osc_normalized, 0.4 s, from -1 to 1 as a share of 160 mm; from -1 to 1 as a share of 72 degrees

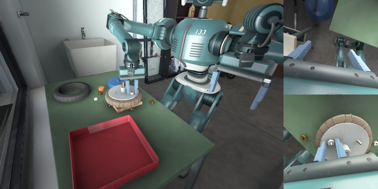R 429 -57 77, 0 0 -100, 91 -42 0, 26. L 328 320 195, -2 1 -100, -1 -100 -1, 110. Base. Camera 781 415 412, -57 -64 -52, -76 65 3

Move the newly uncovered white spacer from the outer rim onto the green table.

[0.005, -0.003, -0.002, 0.000, 0.000, 0.000, 0.57, 0.000, 0.000, 0.000, 0.000, 0.000, 0.000, -1.00, 0.000, 0.000, 0.000]
